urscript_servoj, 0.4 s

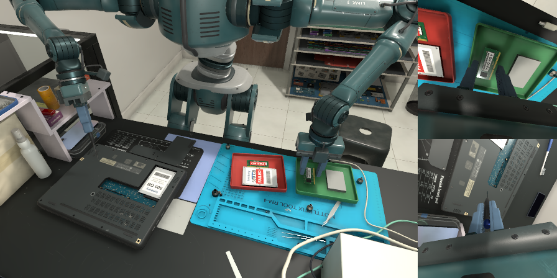R joints 98 65 -110 128 -107 56 -60, 416 -197 170, 32 26 -91, 73 55 41, 10. L joints 77 97 -113 125 -113 58 -136, 259 410 39, 3 0 -100, -16 99 -1, 35. Torso joints 413. Base. Camera 824 327 625, -69 -28 -67, -35 94 -3
servoj([1.7172, 1.1367, -1.9180, 2.2342, -1.8604, 0.9829, -1.0461]) # right
rq_move(232) # right
servoj([1.3371, 1.6878, -1.9773, 2.1882, -1.9715, 1.0195, -2.3739]) # left
rq_move(174) # left
set_torso([0.413])
set_base([0.000, 0.000, 0.0000])

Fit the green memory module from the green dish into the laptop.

rq_move(255) # right
servoj([1.3298, 1.7049, -1.9418, 2.2042, -1.9531, 1.0433, -1.7624]) # left
rq_move(85) # left
set_base([0.000, 0.000, -0.0003])
